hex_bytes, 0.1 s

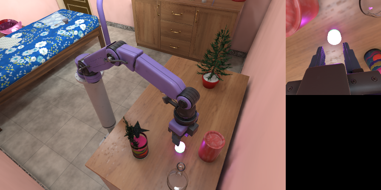R 98 577 310, 0 100 0, -72 0 -69, 42. Camera 654, -5 74 67, 100 7 0

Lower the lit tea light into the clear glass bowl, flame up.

8127FE7FE8008008008D6
